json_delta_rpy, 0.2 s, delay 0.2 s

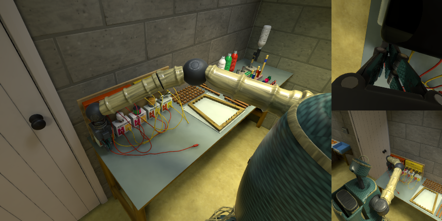R 754 363 43, -4 0 -100, 11 -99 0, 5. Camera 99 458 762, 63 -46 -63, -59 -81 1

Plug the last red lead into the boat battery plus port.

{"arm": {"position": {"x": -0.5, "y": 0.3, "z": 0.0}, "rotation": {"roll": 0.1, "pitch": -0.1, "yaw": 0.1}, "grip": 0.16}}
